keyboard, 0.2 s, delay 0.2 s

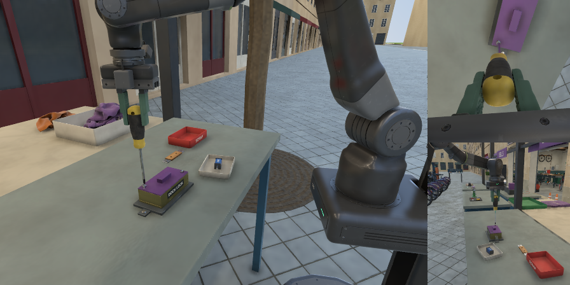R -178 170 552, 0 100 0, 100 0 -9, 31. Base. Camera 404, 0 38 93, 100 0 0

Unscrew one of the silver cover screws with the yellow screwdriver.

> w1 e23 x31
